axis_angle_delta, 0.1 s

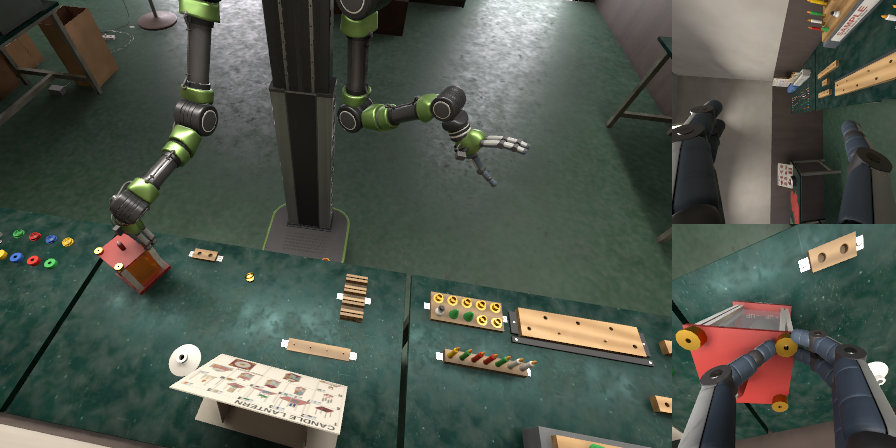R 556 -418 185, 1 1 -100, 26 96 1, 16, tips 0 -17 145, 12 16 146, -12 17 146. L 339 664 512, 49 86 -14, -8 -12 -99, 126, tips 0 75 145, 12 -74 147, -12 -74 147. Base. Camera 1081 280 1176, -58 -6 -81, -14 99 3

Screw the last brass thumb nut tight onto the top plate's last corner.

right position: -0.1 -0.1 0.2; rotation: -0.01 0.01 -1.00 32.5; gripper: 0.1; thumb: 0.0 0.7 -0.3; index: 0.0 -0.7 -0.2; middle: 0.0 -0.7 -0.2
left position: 0.0 0.0 0.0
base: 0.0 0.0 0.0
